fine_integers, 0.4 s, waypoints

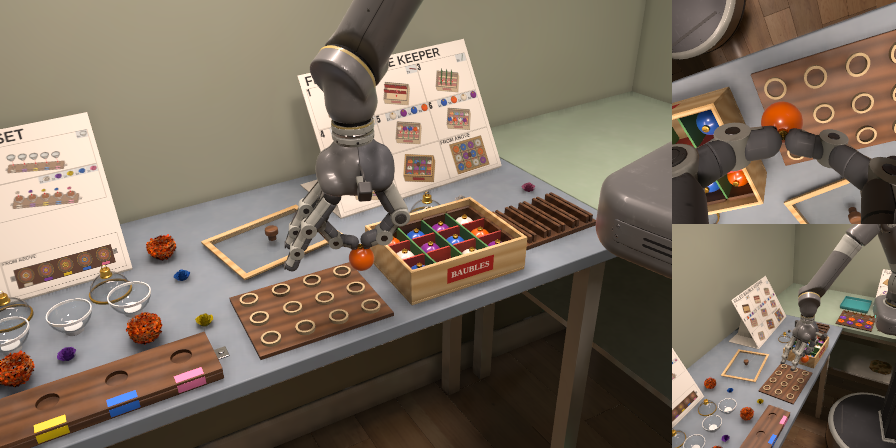R 467 276 926, 0 0 -100, 56 83 0, 2, tips 0 -14 158, 30 105 171, 0 11 160, -30 105 171. Base. Camera -213 811 1455, 70 -51 -49, -62 -78 -7
46681,27558,92628,9210,30012,-31,208,0,-1433,15832,3034,10532,17124,0,1105,16032,-3034,10512,17059,0,0,0

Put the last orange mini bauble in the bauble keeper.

43850,14718,91585,1671,31372,-127,55,0,-1101,15642,3034,10521,17132,0,647,15825,-3034,10605,17063,-12,0,1
